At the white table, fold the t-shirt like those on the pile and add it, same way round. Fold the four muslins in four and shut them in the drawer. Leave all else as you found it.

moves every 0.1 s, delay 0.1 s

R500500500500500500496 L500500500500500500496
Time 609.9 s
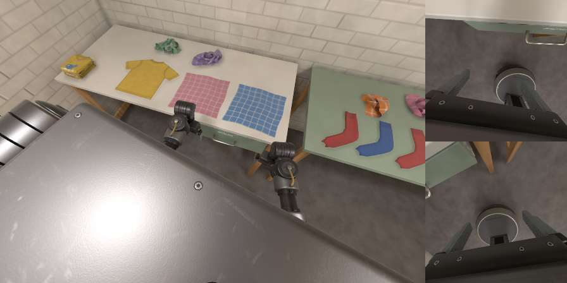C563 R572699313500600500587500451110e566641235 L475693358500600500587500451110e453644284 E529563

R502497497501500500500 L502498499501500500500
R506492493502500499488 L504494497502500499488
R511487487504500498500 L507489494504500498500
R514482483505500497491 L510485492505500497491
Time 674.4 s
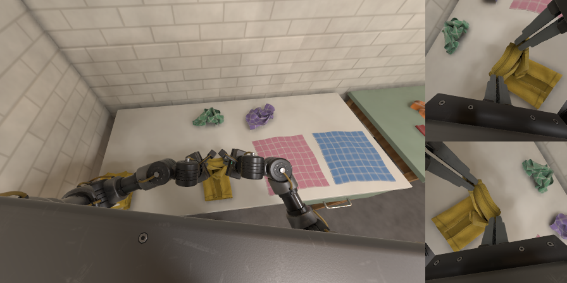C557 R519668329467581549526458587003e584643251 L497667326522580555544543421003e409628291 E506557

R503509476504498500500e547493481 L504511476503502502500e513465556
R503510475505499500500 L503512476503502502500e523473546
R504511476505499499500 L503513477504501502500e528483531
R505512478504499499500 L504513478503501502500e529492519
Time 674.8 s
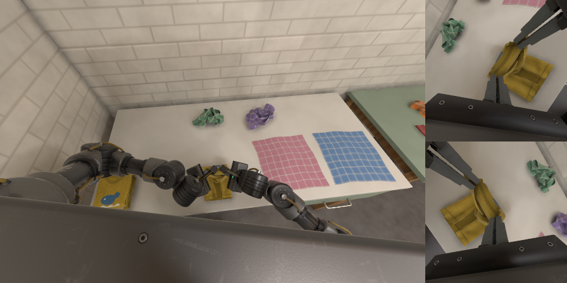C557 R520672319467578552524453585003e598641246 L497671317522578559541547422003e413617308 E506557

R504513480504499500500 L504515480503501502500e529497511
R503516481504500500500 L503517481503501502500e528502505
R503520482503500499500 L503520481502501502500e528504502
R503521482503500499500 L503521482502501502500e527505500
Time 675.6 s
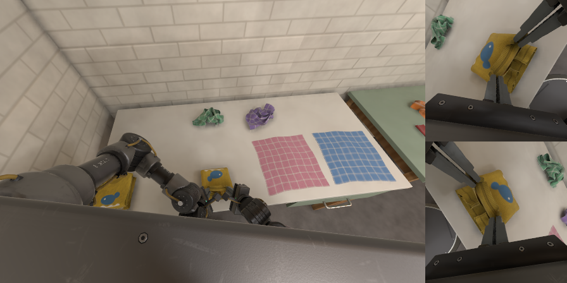C557 R523688304467574558521446581003e605639233 L499688302520574564537554425003e440616315 E506557

R501518491 L501518492
R501514494 L501514493
R500508497 L500508496
hold
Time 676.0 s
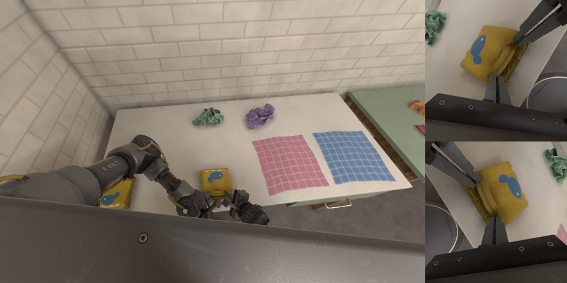C557 R523694301467574558521446581003e605639230 L500694299520574564537555425003e446617314 E506557

R500501500
hold
hold
hold
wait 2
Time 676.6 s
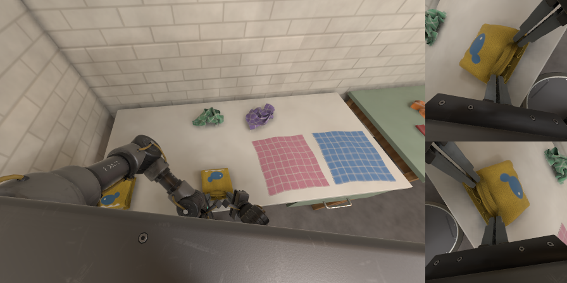C557 R523695301467574558521446581003e605639230 L500694299520575564537554425003e446617314 E506557

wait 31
R500499501500499500507 L500500501500500499506
R501498502500499501513 L499500502500500499512
R501498503 L500499502
R500499502500500500500
L500499500500501500500
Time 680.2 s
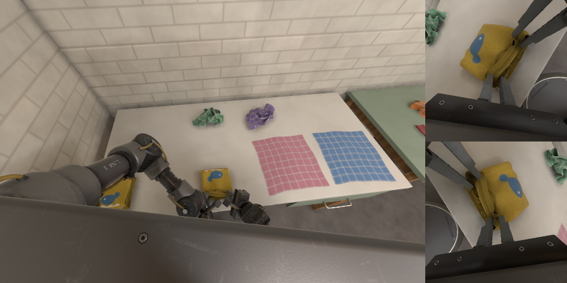C557 R523694302466574558521446581016e606639231 L500694299520574564537554425015e446616314 E506557

R500499499498499500500 L499500499499501500500
R500500498496499500500 L500500498497501500500
R500501497495498499500 L501501497495501499500
R500502495494497499500 L501502495493502499500
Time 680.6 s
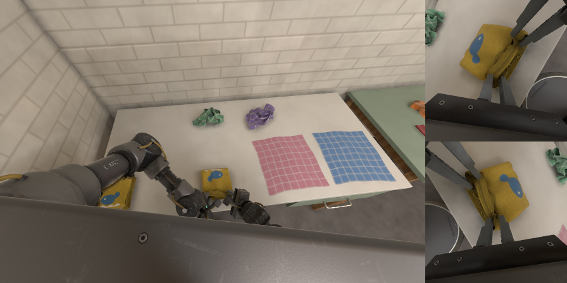C557 R523694301466576555520449583016e607639233 L500694299521576561536552423015e446615316 E506557

R501502493492497499500 L501502493492503499500
R501503491490497499500 L500503491490504499500
R501503489489496499500e508496514 L501503490489504499500
R502503488489496499500e507496514 L501503488489504499500
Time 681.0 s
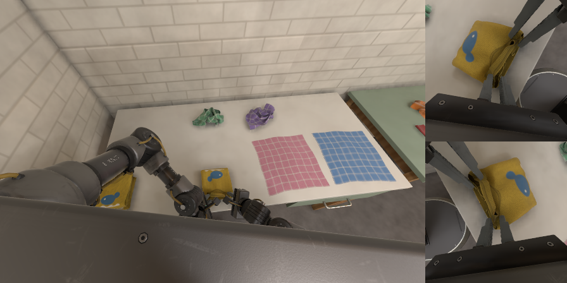C557 R523695298465583544515459590016e610637237 L500695296525583550534541415015e448610320 E506557

R502503487489496499500 L501503487489504499500
R501503484490496499500 L501502485490504499500e502489507
R501502483491497499500 L502501484492503499500e491499502
R501500486493498499500 L500501485494502500500e489504499
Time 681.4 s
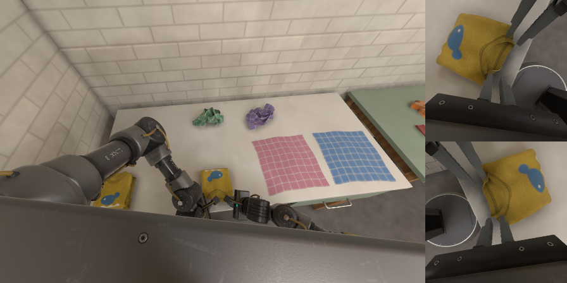C557 R524696292464589530510472595016e610637240 L500696290529589536529528409015e448606323 E506557

R502498490495498500500 L500499489495502500500e492503499
R503496494 L499495492e491503499
R505492496 L499491495e488505498
R504488498 L498487497e486506497
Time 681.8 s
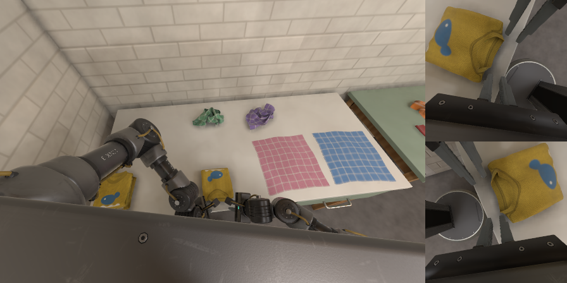C557 R525695289464590524508477597016e611636241 L501696286530591531527523406015e446607322 E506557

R504486498 L496486498e480509496
R503487499 L495487499e477511493
R503489500 L495490500e478512491
R507492503499502500500 L495493501500499500500e479514487
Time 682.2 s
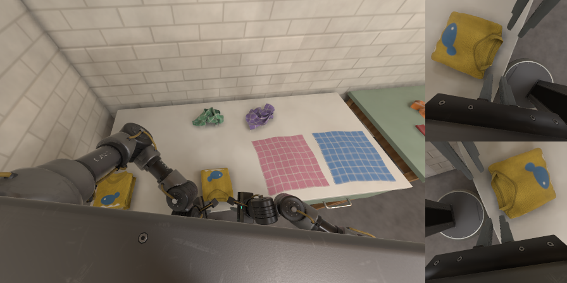C557 R527690288464590524508477597016e613635243 L499690285530591530527522406015e436612319 E506557

R512493505499505500503 L494494501500497500504e476519481
R517493507499508500500 L493494502500496501500
R520492508499510500506 L491494502500496501506e459540445
R522491508499510500500 L490493502500496501500e458545426
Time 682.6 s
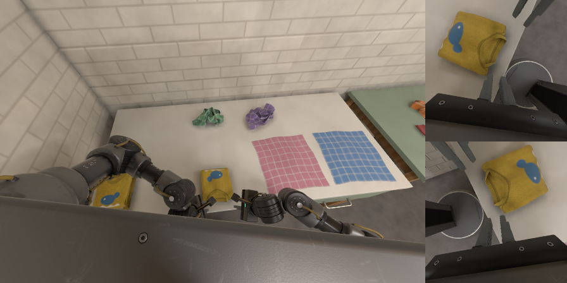C557 R532686290466590526516478596022e616633245 L496687285528591531531522407021e422624304 E506557

R522491509499510500500 L488493502501495502500e463541417
R522491510499511501500 L485494503501495502503e471531418
R525490511499512501500 L484493503501494502500e480522425
R529489512499513500505 L485491504501494502500e486515432
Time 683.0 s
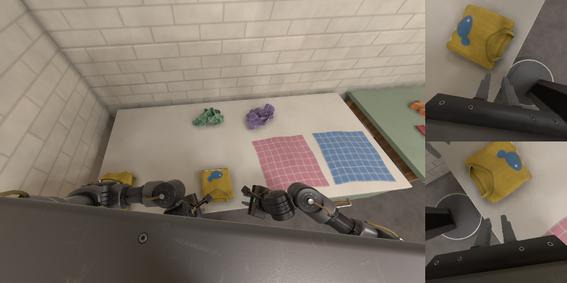C557 R542682295469590530531480593022e623629247 L491685287524592532536523409024e410637271 E506557

R531488513499514500500 L484490504501493503500e491508441
R531487513499514500500 L484490504501493503504e495504452
R529488512498513501500 L486490504500494502500e497501464
R527489512498513501503 L487491504500494501500e498500472
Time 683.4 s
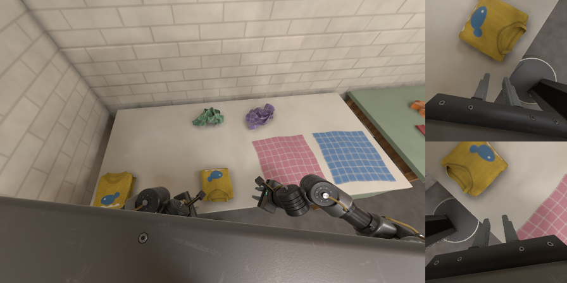C557 R553678299475591533547481586027e628625249 L484682288518592534542524413028e407640253 E506557

R522491510499510500500 L489493503501495501500
R516494507499507500500e511488509 L492495502501497501500
R509497504500504500500e508491506 L495496502500498501500
R504499501500502500500e503496503
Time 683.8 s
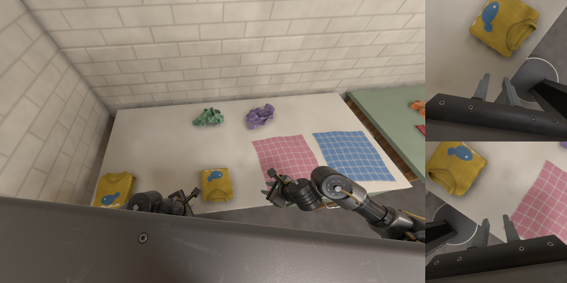C557 R563674303479591535560483578030e635618253 L479679289513593535548525416028e407640243 E506557

Re500499500
hold
R499500501
L502500502500499500504
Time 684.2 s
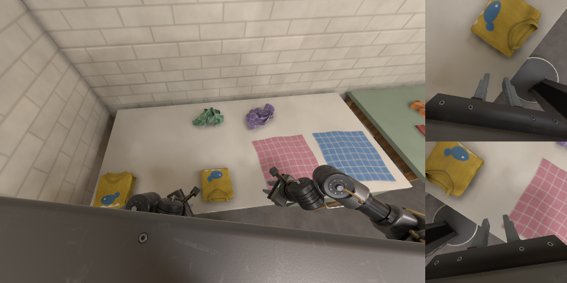C557 R563674303480591535560483578030e635618253 L479679289513593535548525416028e407640243 E506557

L504500504499496500500
L508500507497493500510
L511500510496490499500
L513500512496488499507
